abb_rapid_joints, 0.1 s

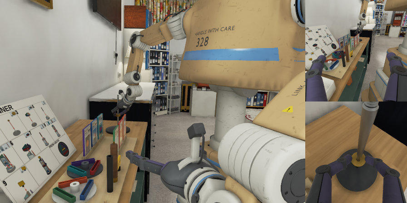R joints 54 82 -128 99 -19 -60 -88, 137 -698 909, 10 -73 -68, -99 -14 0, 26, tips 0 -16 146, 0 26 146. L joints 61 25 -102 38 -38 88 107, 382 135 1040, -26 -96 -7, -97 26 1, 126, tips 0 75 146, 0 -74 147. Torso joints 667. Base. Camera 632 474 1223, -53 -83 -18, -85 53 3
T_ROB_R: MoveAbsJ [54.2,82.0,-127.7,98.8,-18.9,-60.3,-87.5], vmax, fine, tool0;
T_ROB_R: g_MoveTo 25.7;
T_ROB_R: Set_thumb [0.0,-16.4,146.0];
T_ROB_R: Set_index [0.0,26.0,145.9];
T_ROB_L: MoveAbsJ [60.8,25.2,-101.7,37.6,-38.4,87.6,106.6], vmax, fine, tool0;
T_ROB_L: g_MoveTo 126.1;
T_ROB_L: Set_thumb [0.0,74.6,146.0];
T_ROB_L: Set_index [0.0,-74.1,146.5];
Set_torso [666.7];
Set_base [0.0,0.0,0.0];

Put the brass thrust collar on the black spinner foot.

T_ROB_R: MoveAbsJ [45.7,75.0,-124.2,90.8,-16.9,-58.1,-84.0], vmax, fine, tool0;
T_ROB_R: g_MoveTo 11.0;
T_ROB_R: Set_thumb [0.0,-7.0,142.6];
T_ROB_R: Set_index [0.0,10.9,141.6];
T_ROB_L: MoveAbsJ [60.8,25.2,-101.8,37.6,-38.4,87.7,106.5], vmax, fine, tool0;
Set_base [0.1,0.0,0.0];
